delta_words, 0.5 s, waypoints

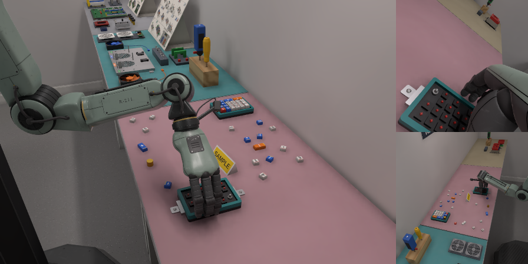R 12 568 602, 0 100 0, 34 0 -94, 98, tips 18 -2 149, 27 116 150, 5 116 149, -16 115 145. Base. Camera 603, 0 54 84, 100 0 0

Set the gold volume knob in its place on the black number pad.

R up 33 tipaway 0 open 17t501489499i500510499m500510500r500510500 B500500500
